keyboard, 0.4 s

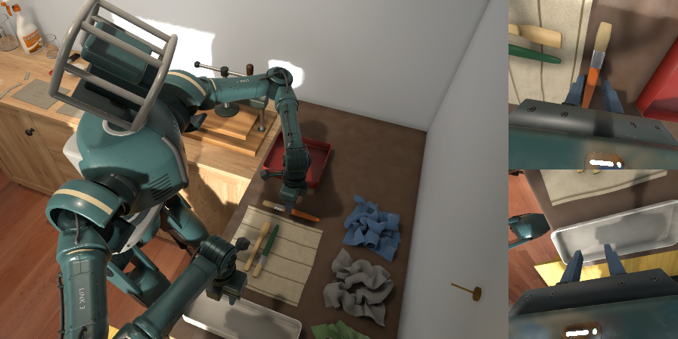R -71 904 389, -1 100 0, 93 1 -38, 40. L 121 976 717, 1 100 1, 37 -1 93, 34. Base. Camera 1017, 0 75 66, 100 -1 0

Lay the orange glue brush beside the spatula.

L> f13
